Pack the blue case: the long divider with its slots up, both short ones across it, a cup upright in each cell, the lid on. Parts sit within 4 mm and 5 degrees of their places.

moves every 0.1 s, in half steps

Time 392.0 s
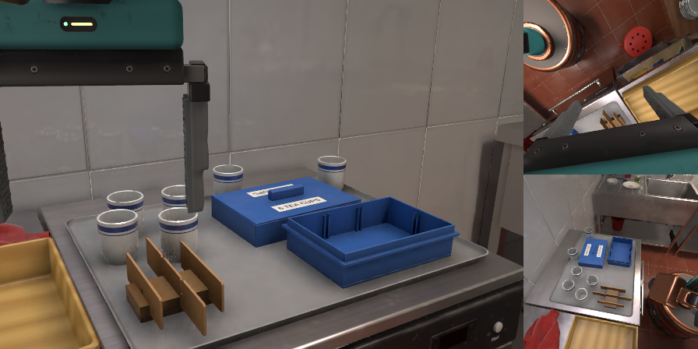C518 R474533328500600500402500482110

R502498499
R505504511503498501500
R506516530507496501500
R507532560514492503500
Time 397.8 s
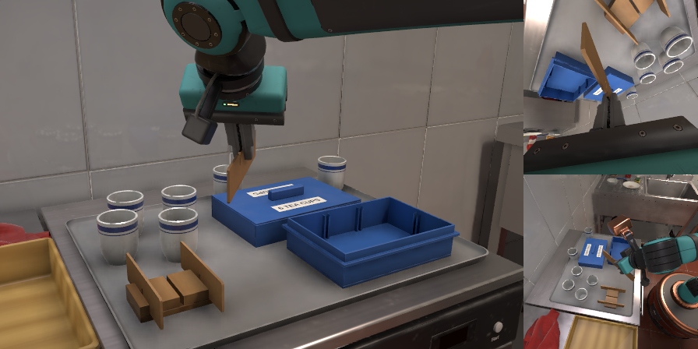C518 R497546410510579560401500517002

R587518542500544500500
R583522539500546500500
R583526539500546500500
R581530540499546498500
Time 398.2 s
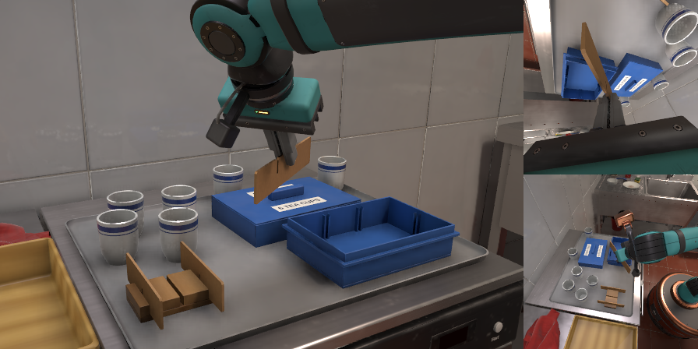C518 R511550417525579555410499543002

R583532539499544498500
R583534539499546498500
R585534538501546497500
R585534538502546499500
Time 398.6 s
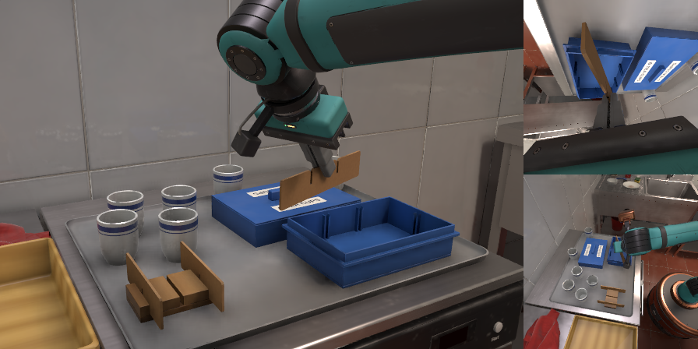C518 R525556424540579546424500566002

R588534539500544500500
R585536538500542500500
R577538535499538498500
R566538529499532498500
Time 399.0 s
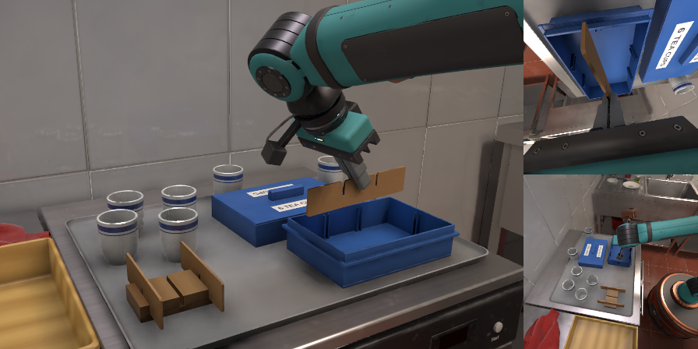C518 R539563431550579535443500582002

R545536520500524500500
R528532510500516500500
R512522504
hold
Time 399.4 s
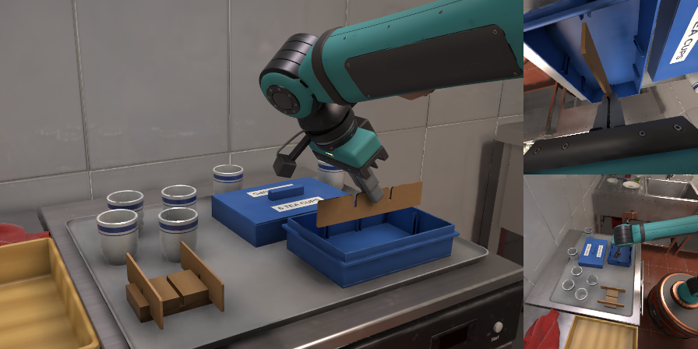C518 R544569433553579530451500587002

hold
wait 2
R501500497
R501504497
R501508497
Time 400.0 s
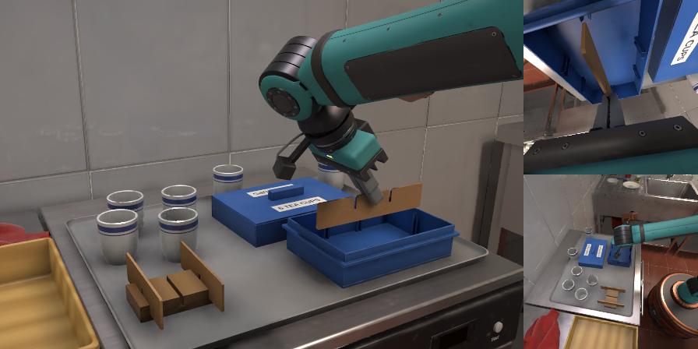C518 R544569433553579530451500587002

R502510499
R502510499
R502510499
R502510499
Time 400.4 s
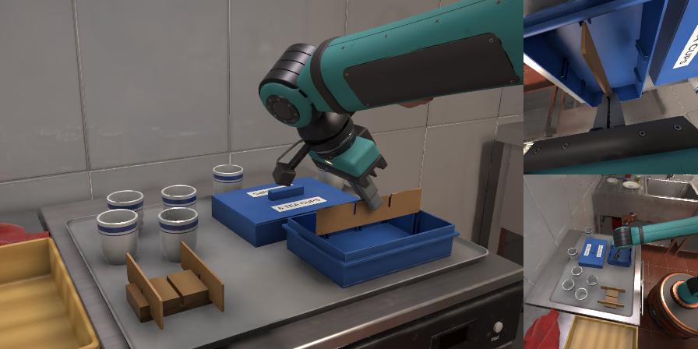C518 R544572433553579530451500587002

R502512499
R502512499
R501512497
R501510497
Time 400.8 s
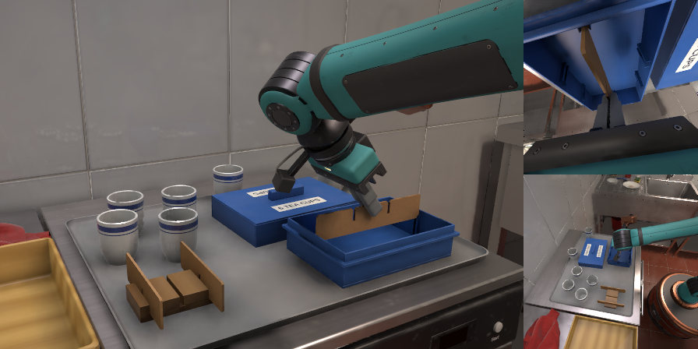C518 R544574433553579530451500587002

R501510497
R502510499
R504512498
R504512498
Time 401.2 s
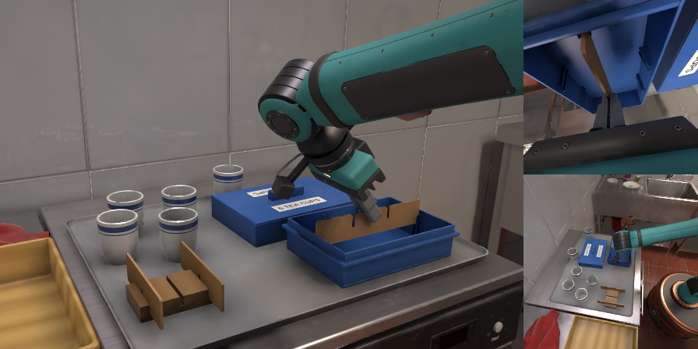C518 R544576433553579530451500587002

R502512499
R502510499
R502510499
R502510499
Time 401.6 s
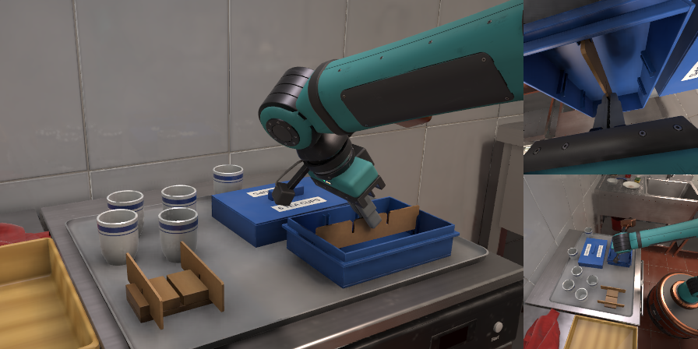C518 R544579433553579530451500587002

R501510497
R501512497
R501512497
R504512498
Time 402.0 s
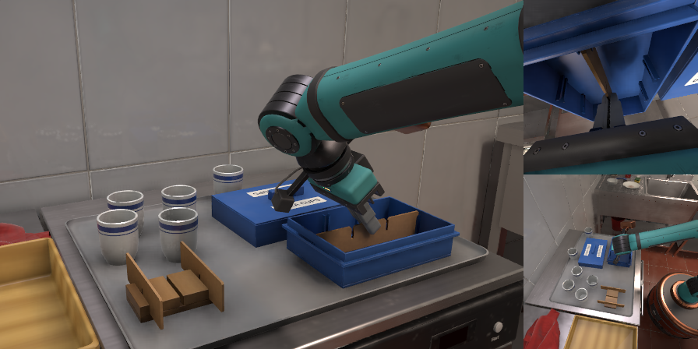C518 R543581433553579530451500587002

R502510499
hold
R502502499
hold
hold
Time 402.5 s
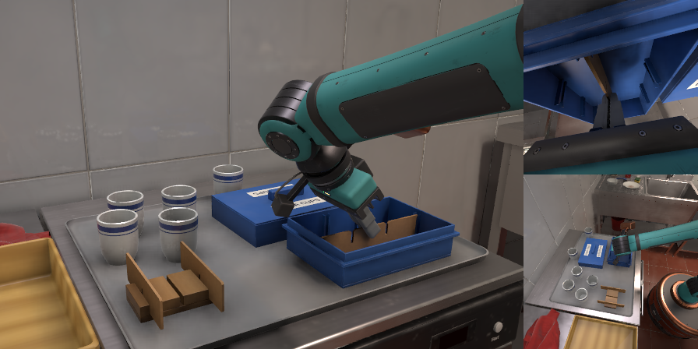C518 R544583433553579530451500587002

R502498499500500500514
hold
hold
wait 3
R503476497
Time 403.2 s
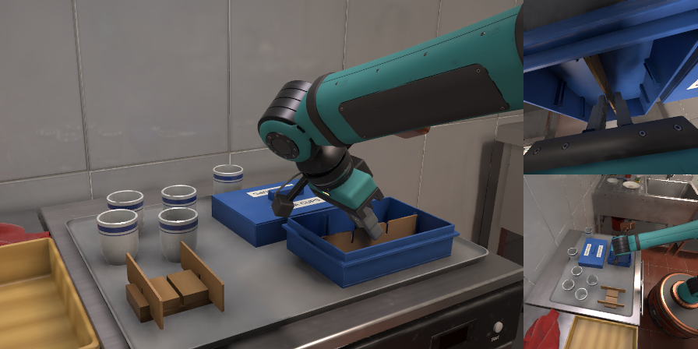C518 R544583434553579530451500587016

R500456496501496502500
R489438489501486502500
R474440480500474500500
R459452469500464500500
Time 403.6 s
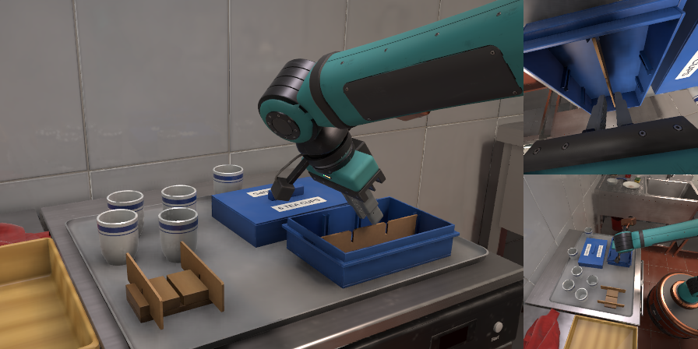C518 R542575432551579534445500584016

R450466462500460500500
R445480460500458500500
R445488460500456500506
R445494460500456500500
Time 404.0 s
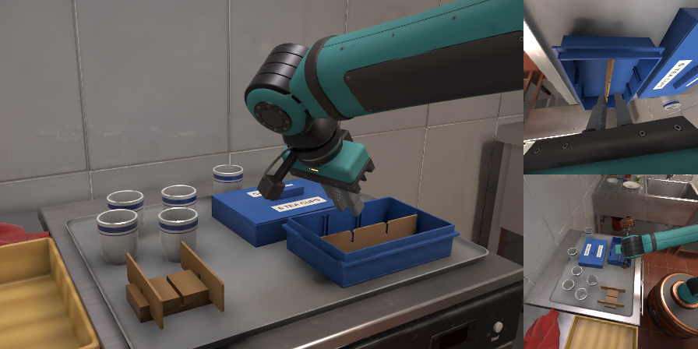C518 R532570426542579545426501567019

R446496459501456502500
R446496459501456502500
R447498461501454502500
R447496461501454502500
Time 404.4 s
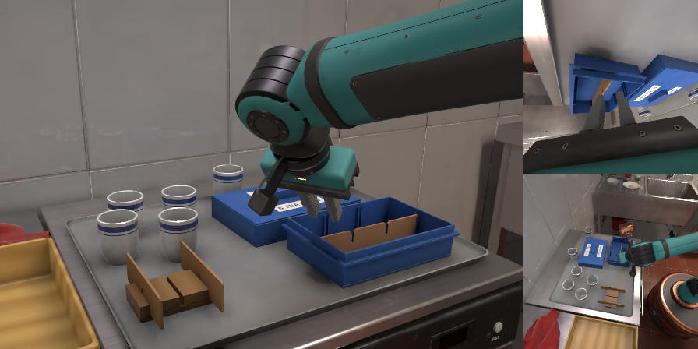C518 R522570419528579555411500545022

R449498461499456503500
R447498461499456503500
R449498461498456501500
R447498461500456500500
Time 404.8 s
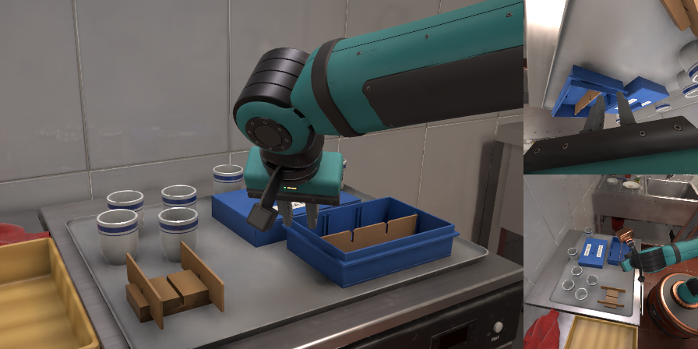C518 R513570413512579560402500520022

R449498461501456502500
R446498459501456502500
R447496457501456502500
R445496456501456502500
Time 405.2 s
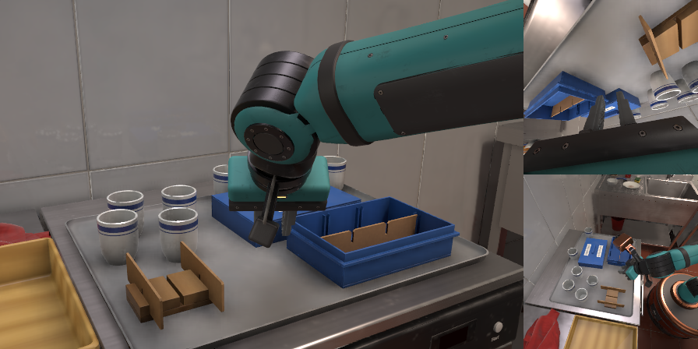C518 R503570406496579561400501493022

R444498454499456503500
R441500453498456501500
R442500455498458501500
R446504459500462500500
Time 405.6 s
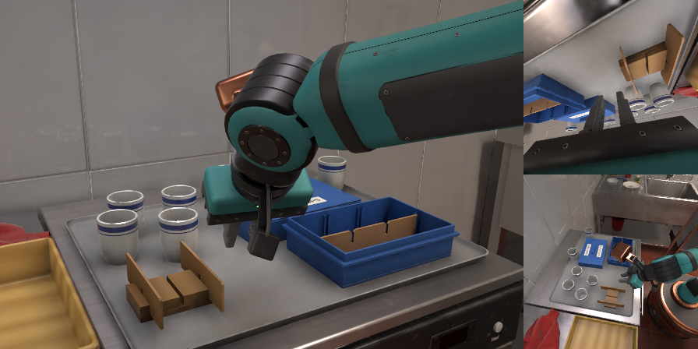C518 R493571398481579558405501468022

R454508467501468502500
R467514479501476502500
R476516490499484503500
R488510496499490503500
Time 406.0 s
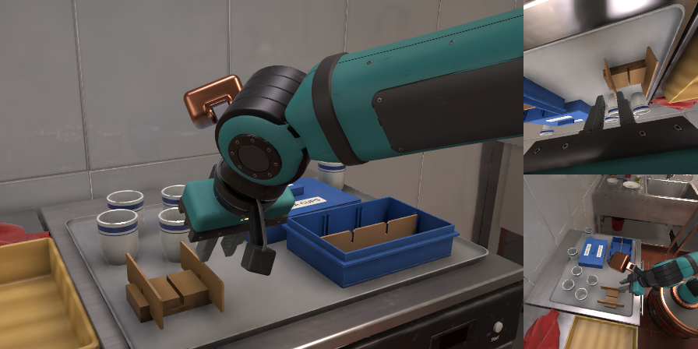C518 R486573394471579554412501453022

hold
hold
R504496498500500500500
hold
R502500499
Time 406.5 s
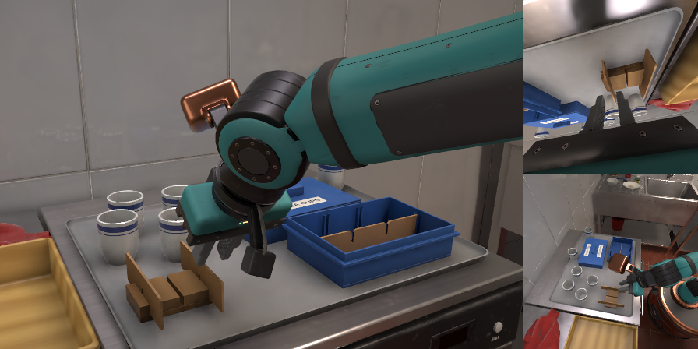C518 R485574394470579553413500451022

R498516505
R495532513
R492542518
R494538516
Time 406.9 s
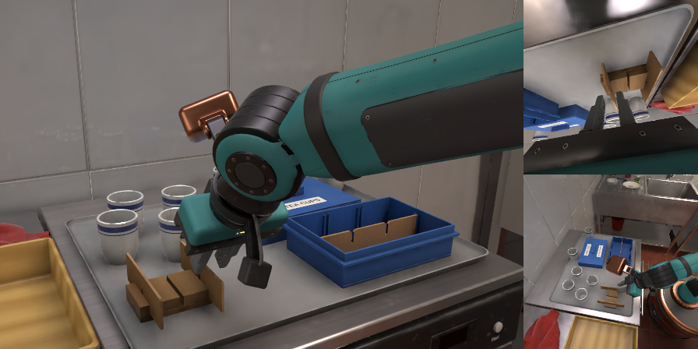C518 R484578396470579553413500451022

R495522509
hold
hold
hold
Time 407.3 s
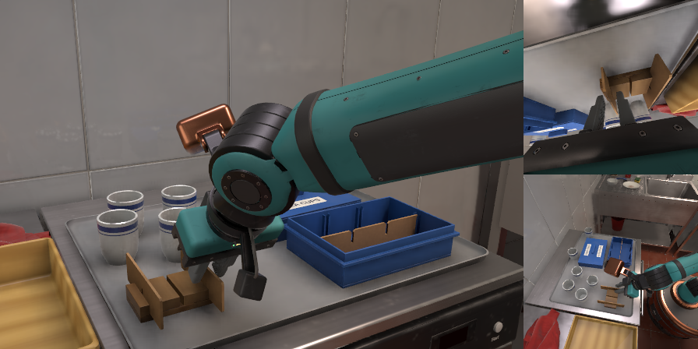C518 R483581397470579553413500451022

R502496499500500500478
hold
hold
hold
hold
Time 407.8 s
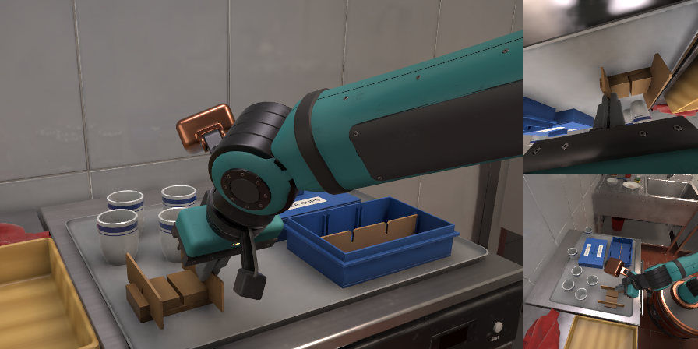C518 R483581397470579553413500451002

hold
R503478497
R506456500
R520430507
R538422519
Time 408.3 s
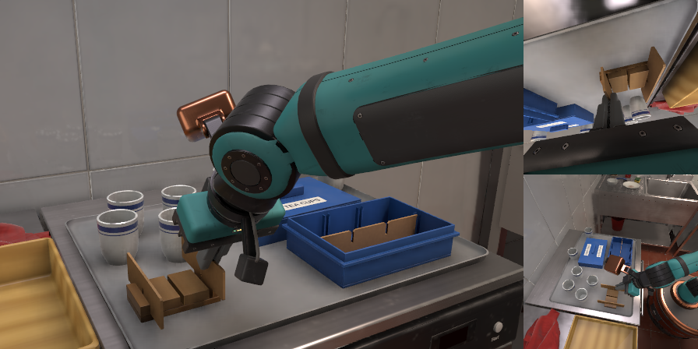C518 R484576398470579553413500451002

R566432533
R591454547
R607474555
R615482558
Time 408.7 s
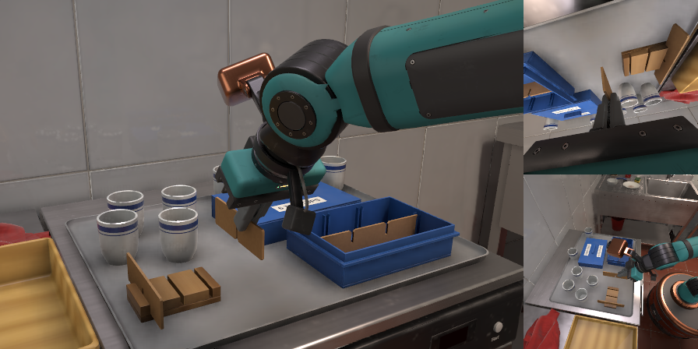C518 R497567405470579553413500451002

R615488558
R615490558
R615492558
R614492556
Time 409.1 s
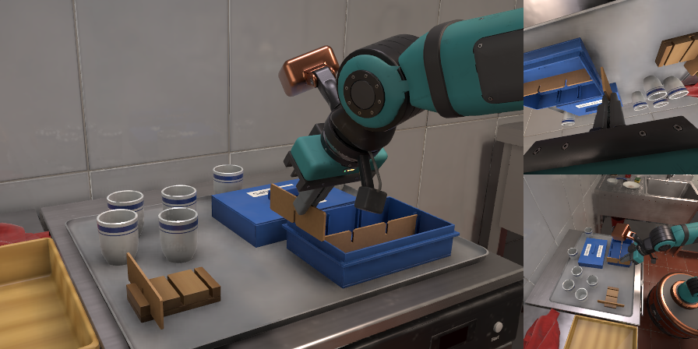C518 R517565415470579553413499451002

R614492556
R613492557
R609494559
R605494554
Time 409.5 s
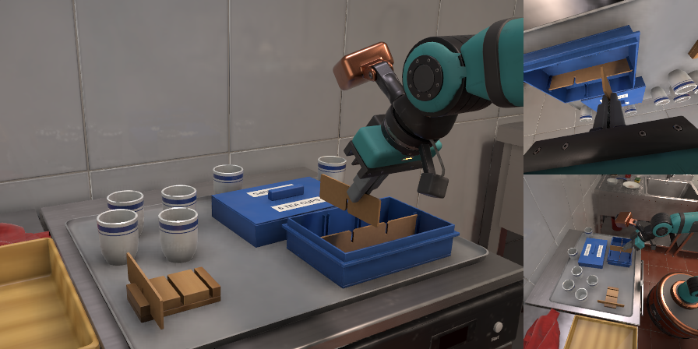C518 R536565425470579553413499451002

R591500547
R574506537
R549516525
R530522514
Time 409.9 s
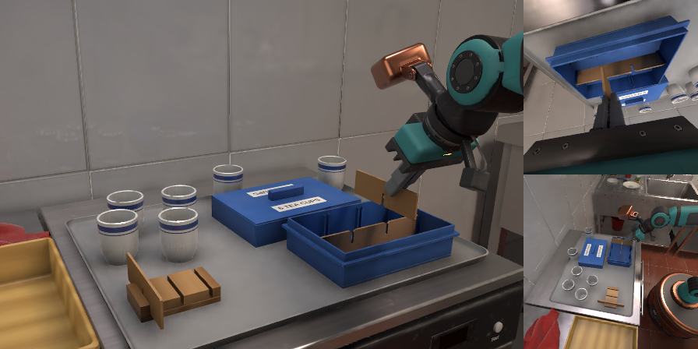C518 R550566433470579553413500451002

R513518505
hold
hold
R501498497
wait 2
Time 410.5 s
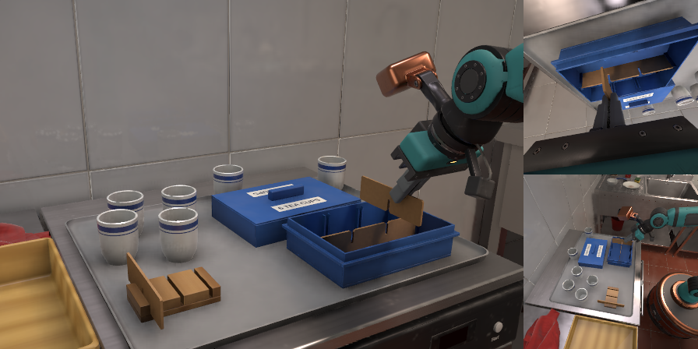C518 R552568434470579553413500451002

R501502497
R501504497
R501508497498500501500
R501510497
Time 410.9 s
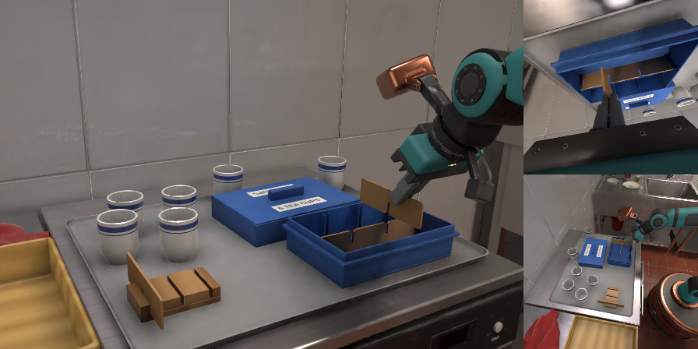C518 R552569433470579553413500451002

R501512497
R501512497
R499510498
R499512498
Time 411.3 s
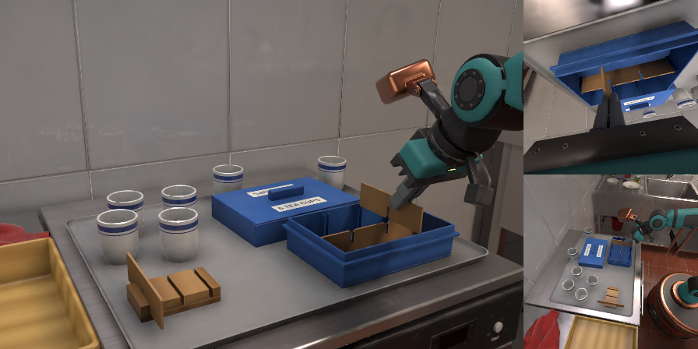C518 R552571433470580552413499451002

R501498497
hold
hold
R502494499
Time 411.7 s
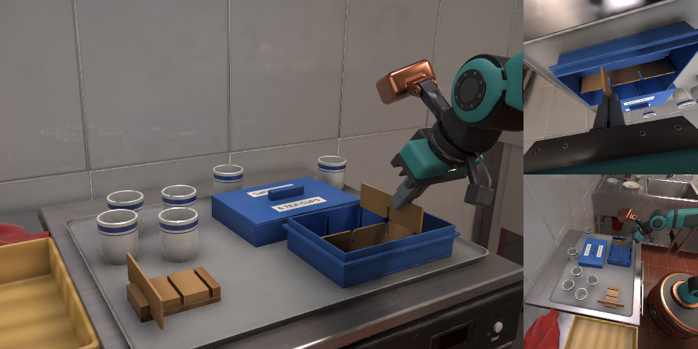C518 R552571433470580552413499451002

hold
hold
R499498498
R499502498
R499506498
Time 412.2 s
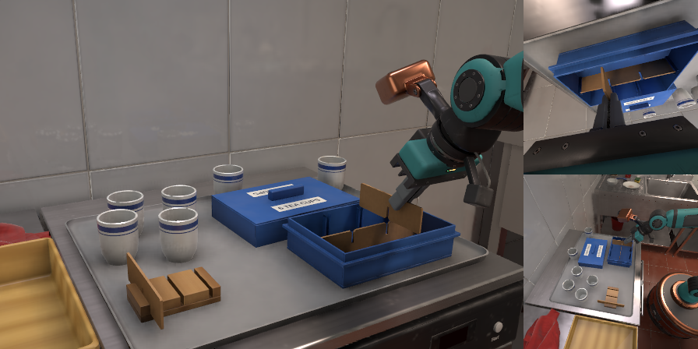C518 R552571433470580552413499451002

R501510497
R501510497
R501510497
R502512499
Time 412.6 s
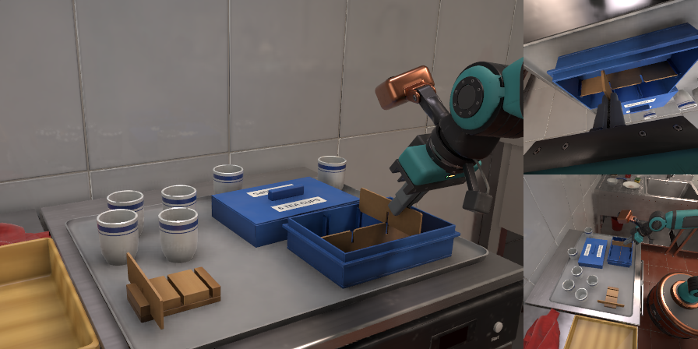C518 R552573433470580553413499451002

R502512499
R501512497
R501510497
R501510497
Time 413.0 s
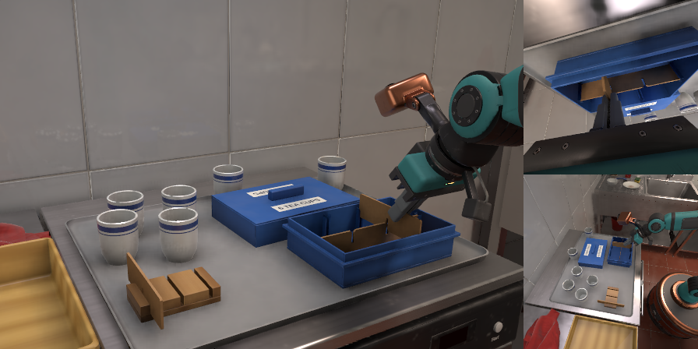C518 R552576433470580552413499451002

R502510499
R499512498
R499512498
R501512497
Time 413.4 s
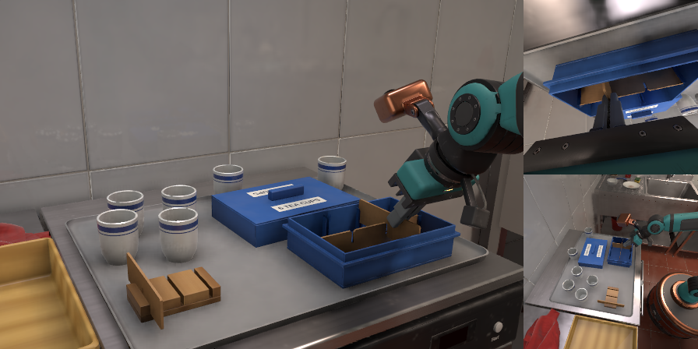C518 R552578433470580552413499451002

R501510497
R501510497
R501510497
R502512499
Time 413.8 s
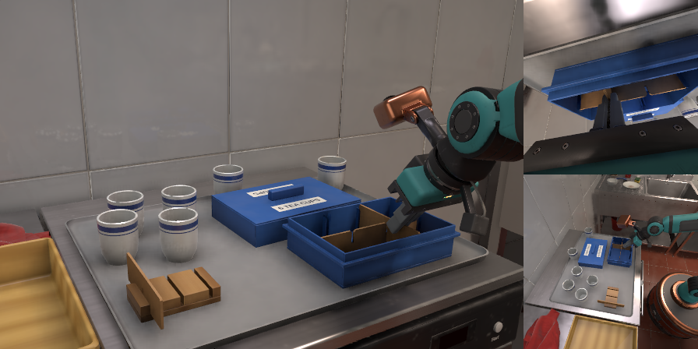C518 R552581433470580552413499451002

R502512499
R500510500
hold
R501500497
